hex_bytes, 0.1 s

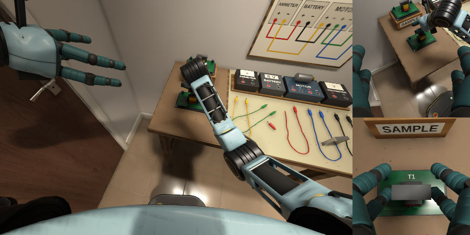R 90 440 485, 16 78 60, 97 0 -26, 48, tips 19 -32 131, 19 32 131, -19 33 131, -19 -33 131. L -168 175 270, 54 57 62, 73 4 -68, 112, tips 19 66 131, 19 -66 131, -19 -66 131, -19 66 131. Base. Camera 556, 0 83 56, 100 0 0

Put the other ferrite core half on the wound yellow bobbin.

800800800800800800903800800800800800800800800800800800800800800800800800800000800800800800800800800800800800800800800800800
